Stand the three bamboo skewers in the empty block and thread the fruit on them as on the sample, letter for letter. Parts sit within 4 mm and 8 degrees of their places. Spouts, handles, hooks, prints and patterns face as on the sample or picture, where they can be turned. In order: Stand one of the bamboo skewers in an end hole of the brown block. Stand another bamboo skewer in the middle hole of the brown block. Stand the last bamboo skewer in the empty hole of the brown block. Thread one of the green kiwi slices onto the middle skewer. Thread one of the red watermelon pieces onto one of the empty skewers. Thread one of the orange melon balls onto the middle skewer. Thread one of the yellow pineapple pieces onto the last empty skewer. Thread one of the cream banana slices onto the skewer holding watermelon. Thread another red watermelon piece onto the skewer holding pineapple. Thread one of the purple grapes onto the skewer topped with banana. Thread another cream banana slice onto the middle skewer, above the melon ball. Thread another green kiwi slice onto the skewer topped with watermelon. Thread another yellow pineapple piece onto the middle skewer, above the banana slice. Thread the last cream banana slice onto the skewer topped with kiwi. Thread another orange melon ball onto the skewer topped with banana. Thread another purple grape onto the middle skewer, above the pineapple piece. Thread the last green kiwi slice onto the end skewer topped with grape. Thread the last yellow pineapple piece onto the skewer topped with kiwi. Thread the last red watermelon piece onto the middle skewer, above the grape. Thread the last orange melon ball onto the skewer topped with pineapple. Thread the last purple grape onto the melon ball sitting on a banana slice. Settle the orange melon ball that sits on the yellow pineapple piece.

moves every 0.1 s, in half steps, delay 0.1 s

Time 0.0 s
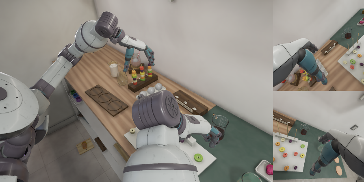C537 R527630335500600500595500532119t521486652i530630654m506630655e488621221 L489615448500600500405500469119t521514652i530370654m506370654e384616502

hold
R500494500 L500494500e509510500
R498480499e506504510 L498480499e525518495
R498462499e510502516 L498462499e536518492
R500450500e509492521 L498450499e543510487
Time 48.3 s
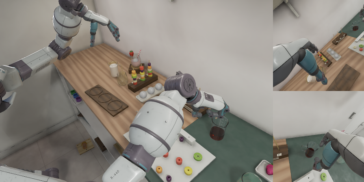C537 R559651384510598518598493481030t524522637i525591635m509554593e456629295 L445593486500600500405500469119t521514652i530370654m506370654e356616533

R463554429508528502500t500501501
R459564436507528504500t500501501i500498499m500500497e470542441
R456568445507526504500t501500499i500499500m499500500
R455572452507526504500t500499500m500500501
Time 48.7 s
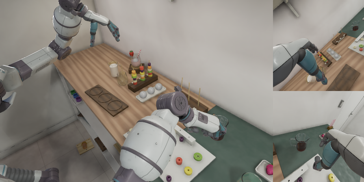C537 R552662369513597521592496462027t524524636i525589635m509554591e450636280 L445593486500600500405500469119t521514652i530370654m506370654e356616533

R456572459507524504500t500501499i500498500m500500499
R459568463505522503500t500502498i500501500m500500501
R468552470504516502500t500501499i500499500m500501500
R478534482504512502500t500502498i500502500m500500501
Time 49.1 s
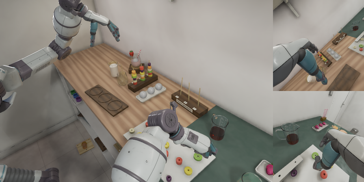C537 R543676361516596524585499447025t524525634i525589635m508554592e443643271 L445593486500600500405500469119t521514652i530370654m506370654e356616533

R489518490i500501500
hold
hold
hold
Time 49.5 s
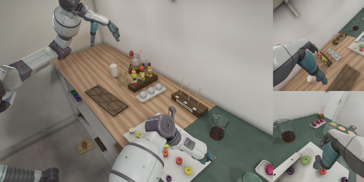C537 R541680359516596525583500444025t524527633i525590635m508554593e441645268 L445593486500600500405500469119t521514652i530370654m506370654e356616533

R492500511500498500500
R485500524498496499500
R475500539498494499500
R470498548497492501500
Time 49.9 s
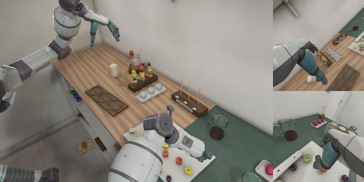C537 R539680362516596524584500445025t524527633i525590635m508554593e442645269 L445593486500600500405500469119t522514652i530370654m506370654e356616533

R474498541
R483498527500496500500
R493500514
hold
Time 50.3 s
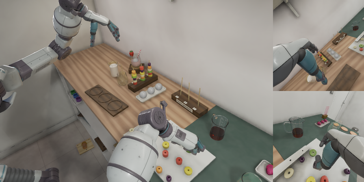C537 R534679369515596524586499448025t524527633i525590635m508554592e443646272 L445593486500600500405500469119t521514652i530370654m506370654e356616533

hold
R500500500
R500502500
R508510506
R516522513
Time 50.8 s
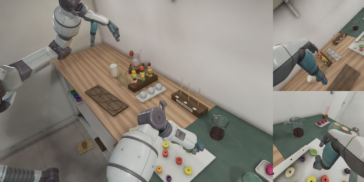C537 R534680370515596524586500448025t524527633i525590635m508554592e443646272 L445593486500600500405500469119t521514652i530370654m506370654e356616533

R521532516500498500500
R521538516
R516538513
R508534506
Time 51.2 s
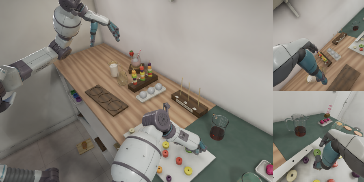C537 R538686373514596524586500449025t524527633i525590635m508554592e444648276 L445593486500600500405500469119t522514652i530370654m506370654e356616533

R502528501
R500524500
hold
R500506500
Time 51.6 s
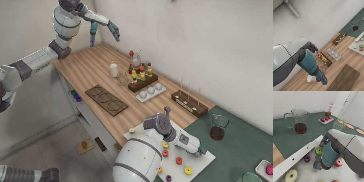C537 R539691373515596525586500449025t524527633i525589635m508554593e444651277 L445593486500600500405500469119t522514652i530370654m506370654e356616533

Rt500500501
hold
Rt500501501i500499501
Rt500504501i500496501
R500504500t500505500
Ri501495500
Ri501495500
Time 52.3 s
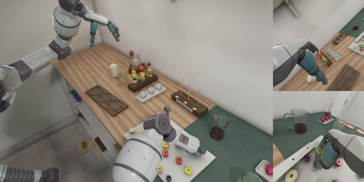C537 R539691373515596525586500449020t524530633i525587635m508554593e444651277 L444593486500600500405500469119t521514652i530370654m506370654e356616533

Ri501495500
Rt500499500i500499500
Rt500503499i500495498m500500498
R500502500t501509497i501491496m500499496
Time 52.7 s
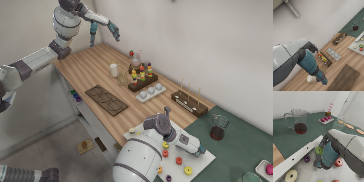C537 R539691373515596525586500449017t524531633i526583635m508554592e444651277 L444593486500600500405500469119t522514652i530370654m506370654e356616533

R500494500t501510497i502490496
R500484500t501511497i502488496m500500496
R500474500t500508498i501492498m500500496
R500472500t500505499i500495499m500500496
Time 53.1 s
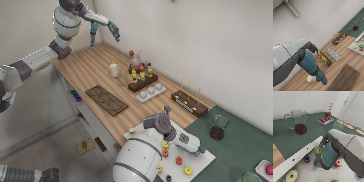C537 R539689373515596525586500449014t525533633i526581635m509554587e444650277 L445593486500600500405500469119t521514652i530370654m506370654e356616533

R500480500m500500496
Rm500500496
Rt500506498i501494498m500500496
hold
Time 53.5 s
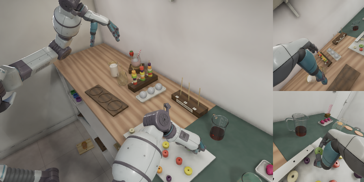C537 R539686373515596525586500449014t524533633i526581635m509554583e444649277 L445593486500600500405500469119t521514652i530370654m506370654e356616533

Rm500501497
R500510500
R500520500
R500528500
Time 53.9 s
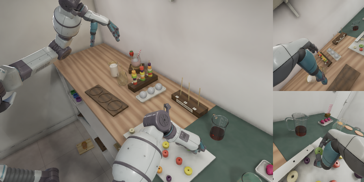C537 R539688373515596524586500449014t524533634i526581635m509555579e444649277 L445593486500600500405500469119t521514652i530370654m506370654e356616533

R500524500
R500516500
Rt500506498i501493498m500501500
Rt500507498i501491497
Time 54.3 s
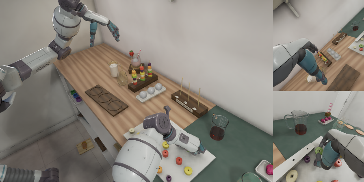C537 R539690373515596525586500449014t525534633i526582635m509555579e444650277 L444592486500600500405500469119t522514652i530370654m506370654e356616533

Rt500509497i502490496
R500512500t500507498i501492497
R500506500t500502499i500497499
R500502500t500499500i500501500
R500500500
